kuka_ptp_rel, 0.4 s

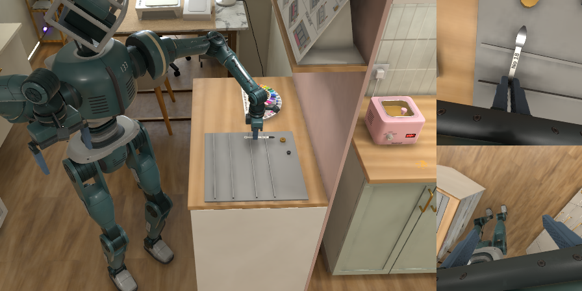R joints -15 132 41 98 -46 100 -147, 375 -300 506, 0 0 -100, 0 -100 0, 110. L joints 12 78 -36 93 76 -67 53, 354 502 43, 0 1 -100, 68 -73 -1, 7. Torso joints 489. Base. Camera 1137 -554 1191, -51 53 -68, 73 68 -1

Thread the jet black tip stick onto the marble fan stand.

R: PTP_REL {A1 -0.07, A2 0.07, A3 0.01, A4 -0.07, A5 0.01, A6 -0.02, A7 -0.02}
L: PTP_REL {A1 -5.38, A2 14.44, A3 -1.06, A4 3.87, A5 13.16, A6 7.91, A7 -18.97}
L: GRIP(0.0)
